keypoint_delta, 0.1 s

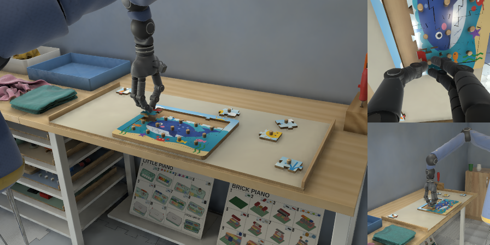R -137 502 1209, 0 100 0, -67 0 -74, 1, tips 0 -13 176, 15 14 178, -15 8 177. Camera 570, -2 43 90, 100 4 0

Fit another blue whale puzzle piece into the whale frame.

R499501501498500497503500503t500503499i500496499m500500500
